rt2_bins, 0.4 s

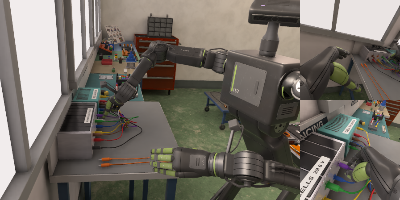R 577 -400 81, 43 -15 -89, -30 -95 1, 5, tips 15 33 124, 15 62 126, 6 44 74, -10 41 64, -21 40 58. L 528 161 190, -2 -85 -53, -96 17 -23, 96, tips 15 12 123, 21 -106 124, 4 -106 125, -13 -107 122, -28 -104 102. Base. Camera 872 684 602, -42 -83 -36, -90 43 6

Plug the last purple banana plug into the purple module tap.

0 127 128 128 128 128 128 236 128 129 128 128 128 128 128 128 129 128 127 130 128 128 128 127 128 128 128 128 128 0 128 128 128 128 128 128 128 128 128 128 128 128 128 128 128 128 128 128
